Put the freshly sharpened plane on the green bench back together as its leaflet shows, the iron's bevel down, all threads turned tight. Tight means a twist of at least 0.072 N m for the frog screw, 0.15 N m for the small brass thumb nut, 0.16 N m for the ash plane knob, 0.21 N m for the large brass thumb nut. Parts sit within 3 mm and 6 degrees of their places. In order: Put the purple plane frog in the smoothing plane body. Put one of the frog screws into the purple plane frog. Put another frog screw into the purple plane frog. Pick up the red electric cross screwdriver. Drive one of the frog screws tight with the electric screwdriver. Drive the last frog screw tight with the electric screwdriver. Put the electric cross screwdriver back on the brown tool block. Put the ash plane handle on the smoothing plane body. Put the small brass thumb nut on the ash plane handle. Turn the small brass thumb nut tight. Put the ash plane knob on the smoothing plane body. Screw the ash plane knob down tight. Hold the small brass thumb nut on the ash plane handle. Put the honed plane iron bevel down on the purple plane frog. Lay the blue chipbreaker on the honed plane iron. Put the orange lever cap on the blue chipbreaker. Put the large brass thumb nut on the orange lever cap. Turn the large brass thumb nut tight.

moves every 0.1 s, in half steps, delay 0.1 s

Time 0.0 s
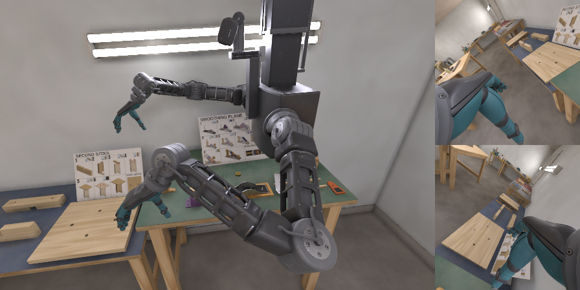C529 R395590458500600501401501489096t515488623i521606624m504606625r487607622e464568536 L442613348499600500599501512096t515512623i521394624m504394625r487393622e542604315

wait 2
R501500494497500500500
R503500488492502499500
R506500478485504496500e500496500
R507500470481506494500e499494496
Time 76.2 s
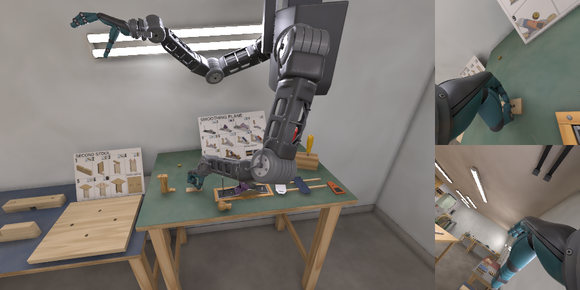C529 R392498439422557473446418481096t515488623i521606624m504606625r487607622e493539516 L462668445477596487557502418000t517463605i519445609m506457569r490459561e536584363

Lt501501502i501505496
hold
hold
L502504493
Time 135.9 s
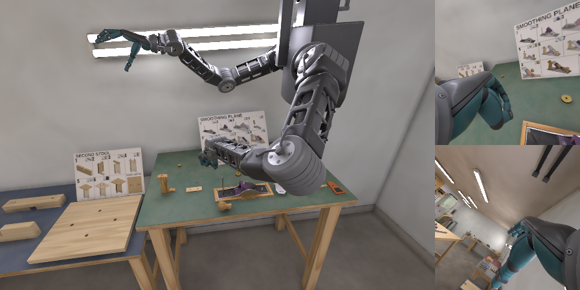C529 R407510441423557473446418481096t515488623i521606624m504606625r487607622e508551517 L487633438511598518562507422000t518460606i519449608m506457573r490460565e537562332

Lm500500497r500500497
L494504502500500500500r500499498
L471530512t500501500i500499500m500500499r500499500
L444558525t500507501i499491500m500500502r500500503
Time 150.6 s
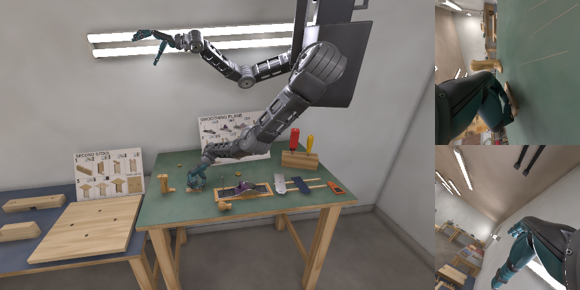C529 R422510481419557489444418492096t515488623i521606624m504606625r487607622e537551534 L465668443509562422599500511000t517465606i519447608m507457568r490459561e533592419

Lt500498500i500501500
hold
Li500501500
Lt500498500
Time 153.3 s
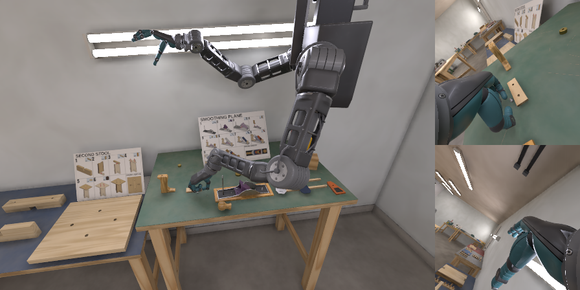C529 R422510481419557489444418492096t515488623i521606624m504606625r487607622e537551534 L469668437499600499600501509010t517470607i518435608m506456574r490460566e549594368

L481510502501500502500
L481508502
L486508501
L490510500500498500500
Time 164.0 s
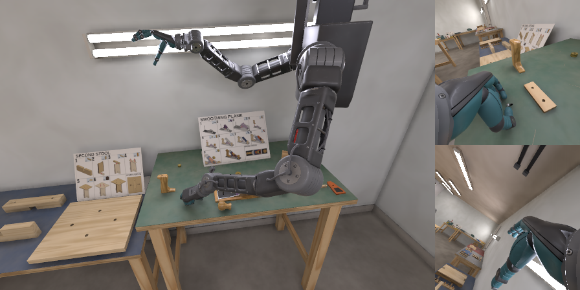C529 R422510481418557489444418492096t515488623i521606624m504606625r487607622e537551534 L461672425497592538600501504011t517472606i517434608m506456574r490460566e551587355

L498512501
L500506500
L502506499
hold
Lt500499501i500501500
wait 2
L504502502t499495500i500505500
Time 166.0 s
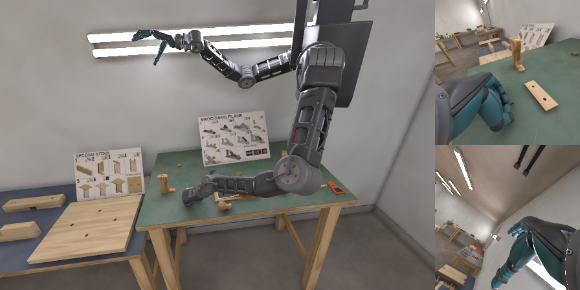C529 R422510481419557489444418492096t515488623i521606624m504606625r487607622e537551534 L461673425497592539600501504000t518465606i519446608m506456572r490459564e550587355

hold
Lm500500498
hold
hold
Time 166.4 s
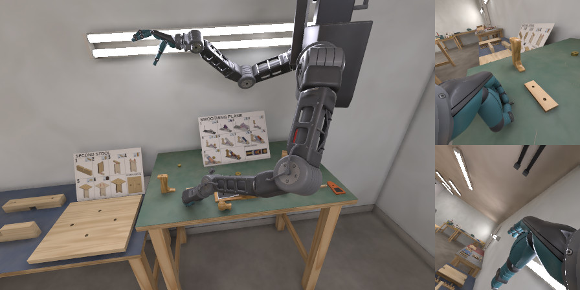C529 R422510481419557489444418492096t515488623i521606624m504606625r487607622e537551534 L461673425497592539600501504000t517465606i519446608m507456569r490459561e550587355

L500494500
L500488500
L500482500
L500484500
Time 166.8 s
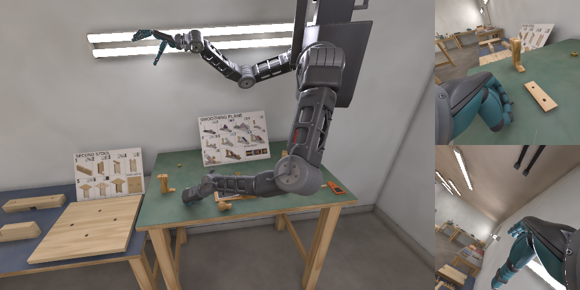C529 R422510481419557489444418492096t515488623i521606624m504606625r487607622e537551534 L461672425497592539600501504000t517464606i519446608m507456568r490459561e551587355

L500490500
hold
hold
hold
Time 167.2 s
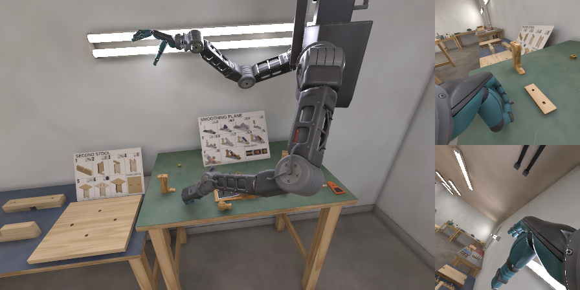C529 R422510481419557489444418492096t515488623i521606624m504606625r487607622e537551534 L461669425497592539600501504000t517464606i519446608m507456568r490459561e551586354

hold
L497498512480498497500
L492494526459498496500
L489490538449498496500
L490492533446498495500e461522562
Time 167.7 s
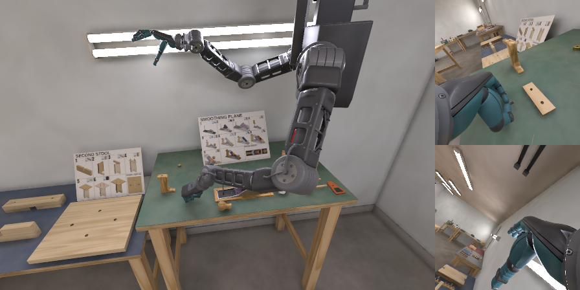C529 R422510481418557489444418492096t515488623i521606624m504606625r487607622e537551534 L460669427499597522600500505000t517464606i519446608m507456568r490459561e549588357

L492494529446496495500e457518570
L488494531446496495500
L490496533448498494500
L490498533448498494500
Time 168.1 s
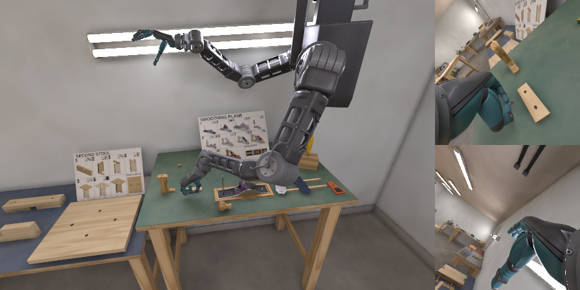C529 R422510481418557489444418492096t515488623i521606624m504606625r487607622e537551534 L458667432501599486600500508000t517464606i519446608m507456568r490459561e541592371

L491498532446498495500
L490496533446496495500
L490498530451496495500
L489498526456498495500
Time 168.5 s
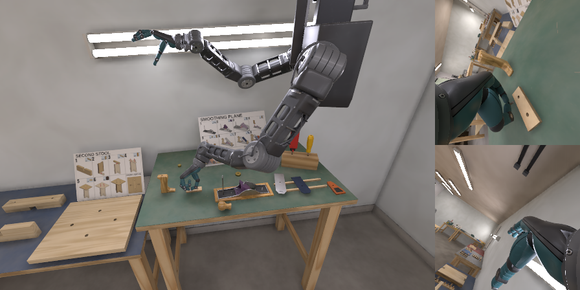C529 R422510481418557489444418492096t515488623i521606624m504606625r487607622e537551534 L457666437505587452599500510000t517464606i519446608m507456568r490459561e533593391

L495498516470500497500
L497498510484500499500
L498500501493500500500
hold
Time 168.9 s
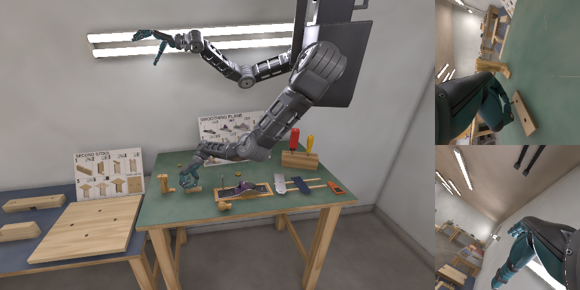C529 R422510481419557489444418492096t515488623i521606624m504606625r487607622e537551534 L456665440507577436599500511000t517464606i519446608m507456568r490459561e529591405

hold
hold
hold
L501504502489500498500
L501506504479502498500
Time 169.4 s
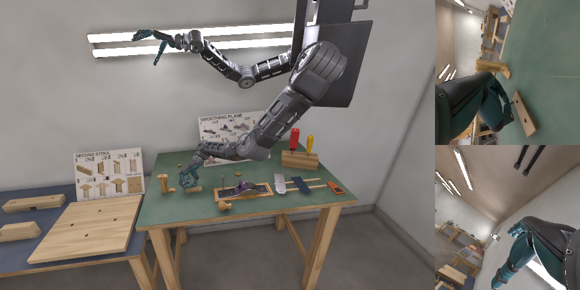C529 R422510481419557489444418492096t515488623i521606624m504606625r487607622e537551534 L455665440507576436599500511000t517464606i519446608m507456568r490459561e529591406

L500508510476504498500
L498504507480504500500
L500502503487502500500
hold
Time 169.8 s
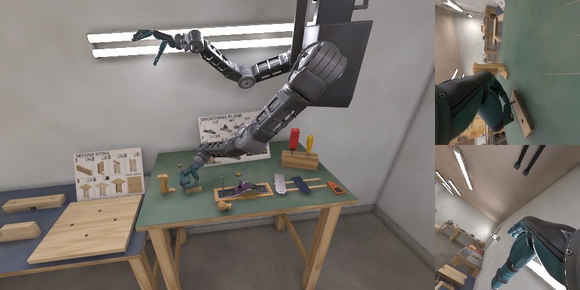C529 R422510481418557489444418492096t515488623i521606624m504606625r487607622e537551534 L455666441506565425600501509000t517464606i519446608m507456568r490459561e528589416

hold
hold
hold
L500502500
hold
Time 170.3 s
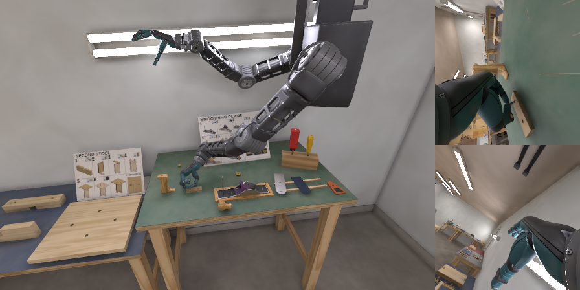C529 R422510481419557489444418492096t515488623i521606624m504606625r487607622e537551534 L456666441506565424600501509000t517464606i519446608m507456568r490459561e528589417

L500504500
hold
L500504500
hold
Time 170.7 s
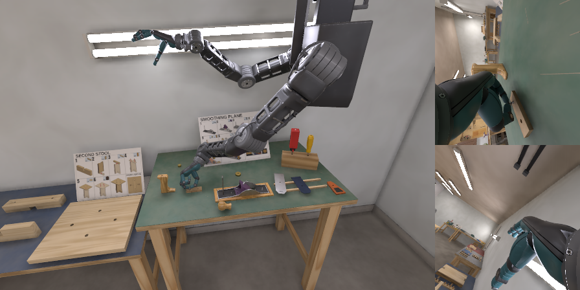C529 R422510481419557489444418492096t515488623i521606624m504606625r487607622e537551534 L456666441506565424600501509000t517464606i519446608m507456568r490459561e528589418

L500502500
hold
hold
L500502500503500500500
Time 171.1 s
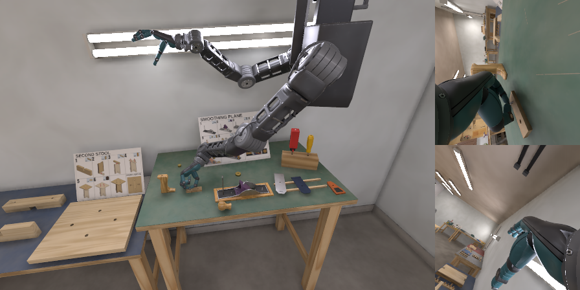C529 R422510481419557489444418492096t515488623i521606624m504606625r487607622e537551534 L456667441506565424600501509000t517464606i519446608m507456568r490459561e528588418

L500504500
hold
hold
hold
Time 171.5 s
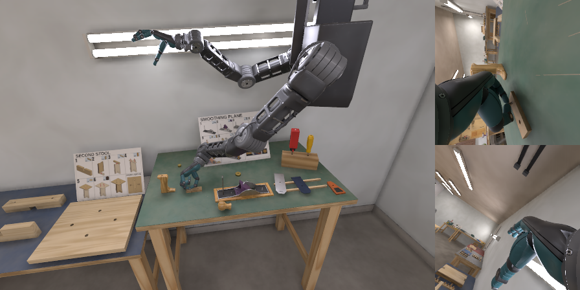C529 R422510481418557489444418492096t515488623i521606624m504606625r487607622e537551534 L456667441506566425600501509000t517464606i519446608m507456568r490459561e528589418

Lt501499500
Li500501500
Lt500501500i500499500
Lt500504501i500496500
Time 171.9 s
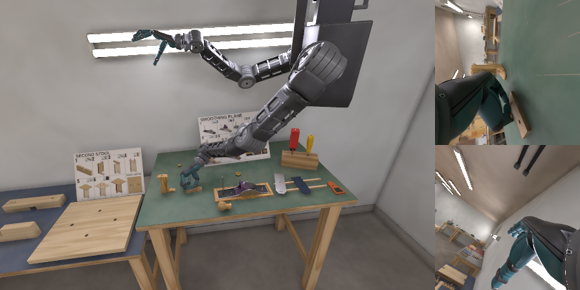C529 R422510481419557489444418492096t515488623i521606624m504606625r487607622e537551534 L456667441506566425600501509000t517465606i519447608m507456568r490459561e528589418

Lt500506501i499494500
Lt500503500i499492500m500500502r500500502
Lm500501503r500500504
Lm500501504
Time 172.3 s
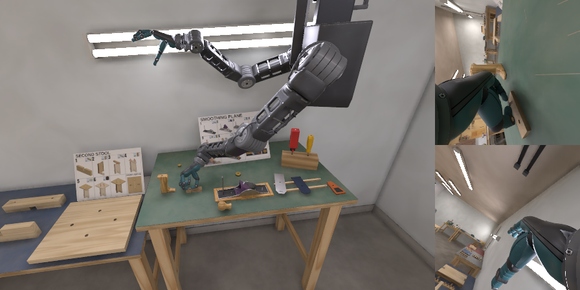C529 R422510481419557489444418492096t515488623i521606624m504606625r487607622e537551534 L456667441506566425600501509006t517469607i518439608m507456569r490459562e528589418

Lm500500504
L501500502r500500501
L504500502
Lt501500500
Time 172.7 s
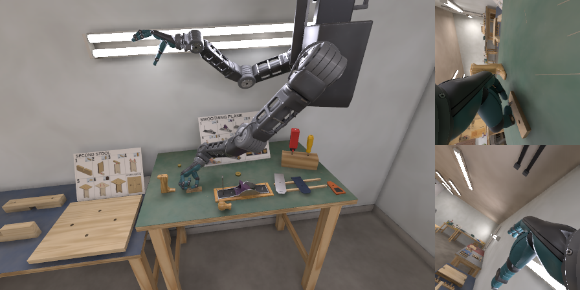C529 R422510481418557489444418492096t515488623i521606624m504606625r487607622e537551534 L456667441506566425600501509007t517469606i518437608m507457574r490459565e528589418

L504500499503500500500r500500501
L502498499524500502500
L501498494545500503500
L499496488560500507500e519522376
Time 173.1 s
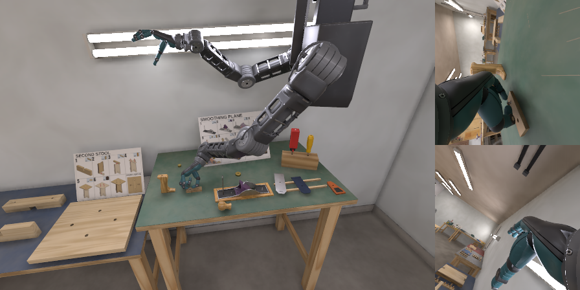C529 R422510481419557489444418492096t515488623i521606624m504606625r487607622e537551534 L456667442505573432600501509007t518469606i518437608m507457574r490459566e529590414

L498498491570500507500
L499498496575500506500
L500500493578500507500
L498500494576500508500
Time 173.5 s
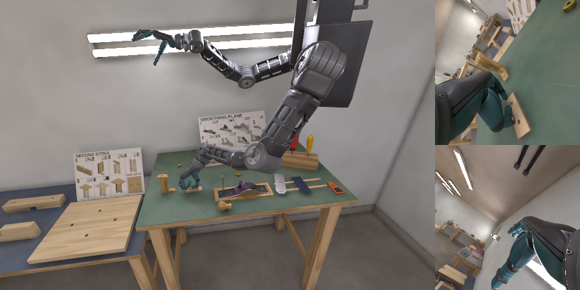C529 R422510481419557489444418492096t515488623i521606624m504606625r487607622e537551534 L456668442502596473600500509007t518469606i518437608m507457574r490459566e534594390

L498502494577500509500
L499504496576500508500e539492423
L500506493572500506500
L498504494556500505500
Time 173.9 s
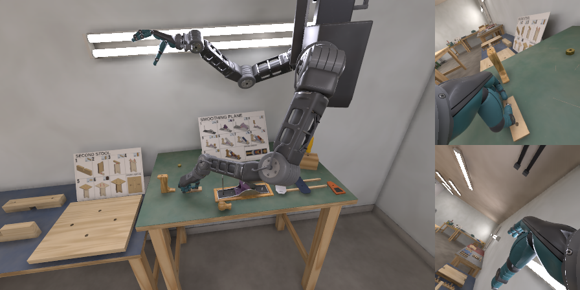C529 R422510481419557489444418492096t515488623i521606624m504606625r487607622e537551534 L456669442497597525600501509007t518469606i518437608m507457574r490459566e543594372

L498502497536500505500
L498502501517500502500
hold
hold
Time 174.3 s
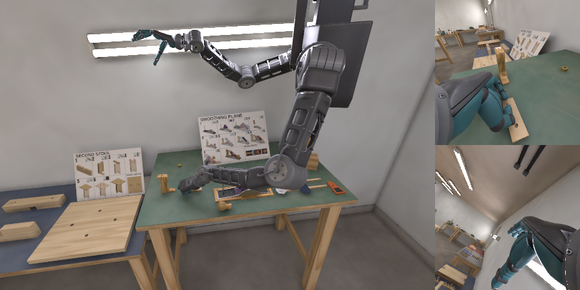C529 R422510481419557489444418492096t515488623i521606624m504606625r487607622e537551534 L455669443495589546600501509007t518469606i518437608m507457574r490459566e546592367

hold
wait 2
L500504497500496500500t500495500i501505500
L500506497500492500500
Li500505500
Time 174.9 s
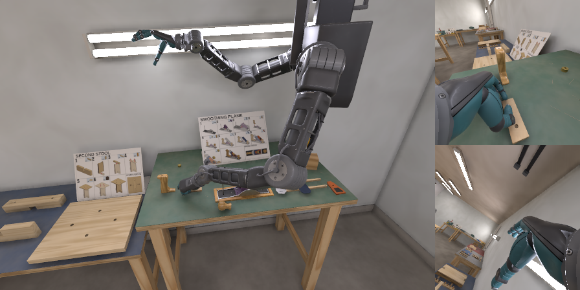C529 R422510481418557489444418492096t515488623i521606624m504606625r487607622e537551534 L455670442495589546600501510005t518468606i518438608m507457574r490459566e547593367

L500502500i500505500
Li500505500
Lt500504500i501505500
Lt500501499i500501499r500500499
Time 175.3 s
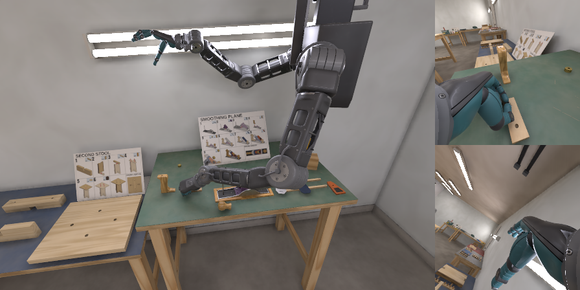C529 R422510481418557489444418492096t515488623i521606624m504606625r487607622e537551534 L455670442493589546599501512000t518464607i519445608m507457574r490459566e548594368

Lt500499499i500501499m500500498r500500497
Lt500497499i500501499m500500497
Lm500500497r500500497
Lm500500497r500500497
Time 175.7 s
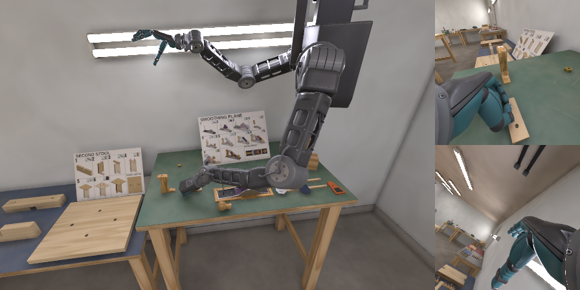C529 R422510481418557489444418492096t515488623i521606624m504606625r487607622e537551534 L455670442493589546599501512000t518465606i519446608m507457572r490459564e548594368

Lm500500497
hold
hold
L502498499
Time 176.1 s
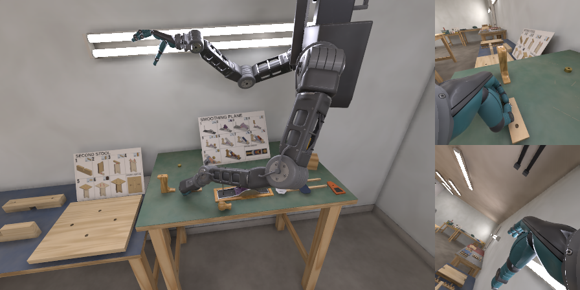C529 R422510481418557489444418492096t515488623i521606624m504606625r487607622e537551534 L455670442493589546599501512000t518465606i519446608m507457569r490459561e548594368

L500496497
L500492497
L499490496
L500488497
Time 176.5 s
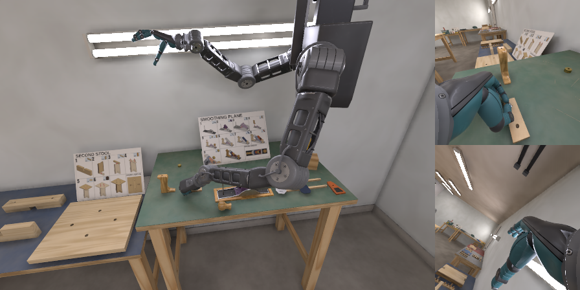C529 R422510481419557489444418492096t515488623i521606624m504606625r487607622e537551534 L455669442493589546599501512000t518465606i519446608m507457568r490459561e548593367

L502486499
L500490500
hold
hold
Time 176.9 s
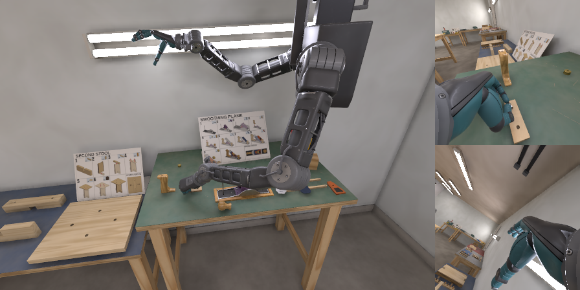C529 R422510481419557489444418492096t515488623i521606624m504606625r487607622e537551534 L455667441493589546599501513000t518465606i519446608m507457568r490459561e548593366

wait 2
L510468500498508501500
L523438498496518501500
L535436494491528502500
L542454493488534501500
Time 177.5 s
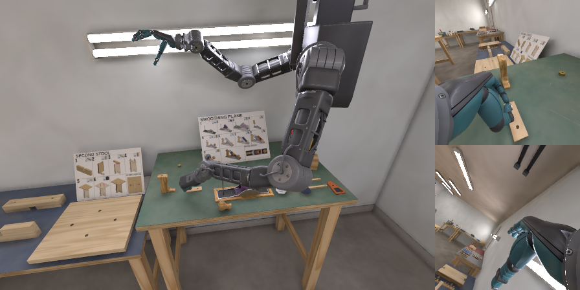C529 R422510481419557489444418492096t515488623i521606624m504606625r487607622e537551534 L457661441495589545600502507000t518465606i519446608m507457568r490459561e548590361

L549464495488538501500
L548464494488540501500
L550466493488540501500
L548466494488538501500e473438458
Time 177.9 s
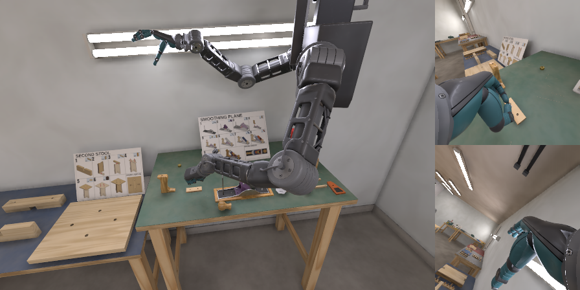C529 R422510481418557489444418492096t515488623i521606624m504606625r487607622e537551534 L467653439504593537598503482000t518465606i519446608m507457568r490459561e544580350

L548466494488538501500
L548466494487538502500
L551466494488538504500
L551466494490538503500
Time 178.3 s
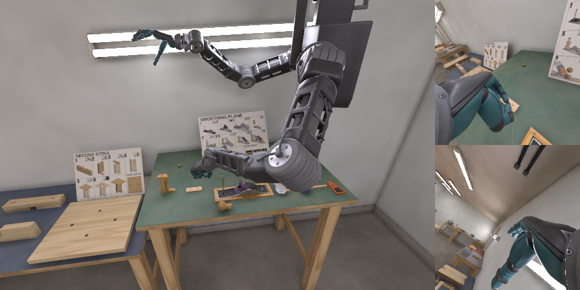C529 R422510481418557489444418492096t515488623i521606624m504606625r487607622e537551534 L476646438510596526590502457000t518465606i519446608m507457568r490459561e540568342

L550466493491538504500
L548466494489538506500
L551466494490538507500
L549466495492538506500
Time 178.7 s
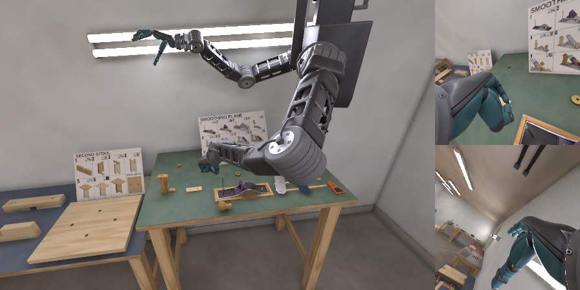C529 R422510481418557489444418492096t515488623i521606624m504606625r487607622e537551534 L487639436512598516576501434000t518465606i519446608m507457568r490459561e538558337

L551466494493538508500
L551466494492538509500
L551466494492538509500
L551470494492536509500
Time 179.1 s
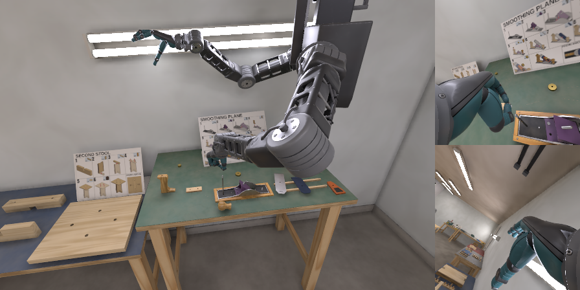C529 R422510481418557489444418492096t515488623i521606624m504606625r487607622e537551534 L497632434509599507556501417000t518465606i519446608m507457568r490459561e539550333

L551476494494536509500
L552486493494538509500
L551506494493538510500
L546532495492534509500
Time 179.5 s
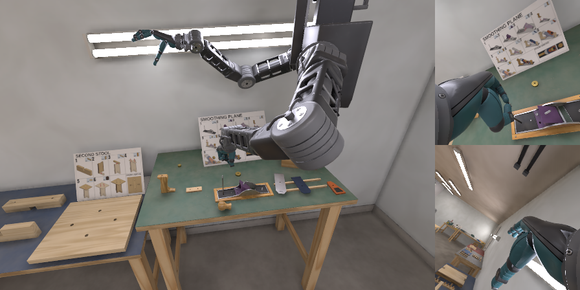C529 R422510481419557489444418492096t515488623i521606624m504606625r487607622e537551534 L507628433502600500532500405000t518465606i519446608m507457568r490459561e540544330

L533568498496524505500
L516594498498512501500
L506608498
L502610499
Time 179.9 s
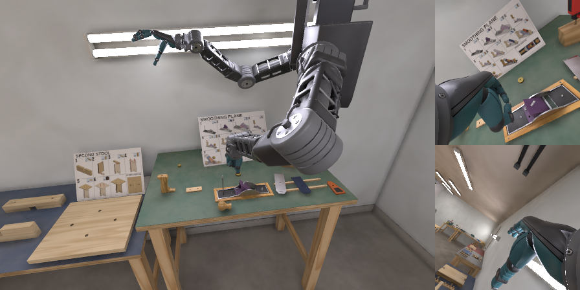C529 R422510481419557489444418492096t515488623i521606624m504606625r487607622e537551534 L513639432497600497515497401000t518465606i519446608m507457568r490459561e540549332

L499604498e496554528
L500592500
L498562501500500503500
L500534500
